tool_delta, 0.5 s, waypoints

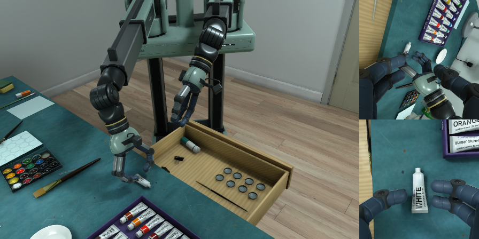R -141 589 607, 31 91 -28, -67 0 -74, 29, tips 0 -24 129, 12 23 131, -12 23 131. L -30 445 677, -43 70 -57, -20 -69 -69, 40, tips 0 29 145, 12 -28 147, -12 -28 147. Camera 734, -3 55 83, 100 5 0

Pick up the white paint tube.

R492500524500493500501t500500500i500500500m500500500 L500500500500500500501t500500500i500500500m500500500
